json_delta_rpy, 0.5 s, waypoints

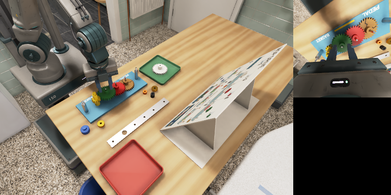R 446 74 78, 0 2 -100, 44 90 1, 32. Base. Camera 885 -177 617, -41 47 -78, 74 68 1

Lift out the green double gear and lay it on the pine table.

{"arm": {"position": {"x": -0.6, "y": -0.5, "z": -14.1}, "rotation": {"roll": 0.0, "pitch": -0.1, "yaw": 0.1}, "grip": 0.00}, "base": {"forward": -0.1, "left": 0.0, "turn_left": 0.0}}
